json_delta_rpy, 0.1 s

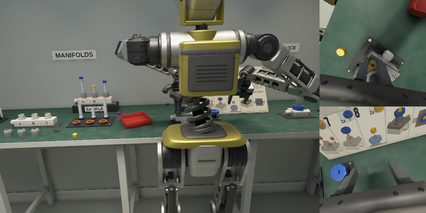R 391 -279 105, 52 -1 -85, -2 -100 0, 76. L 345 57 73, 0 0 -100, 92 39 0, 21. Base. Camera -751 155 451, 95 0 -30, -1 -100 -3

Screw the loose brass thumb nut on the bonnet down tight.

{"left": {"grip": 0.13}}
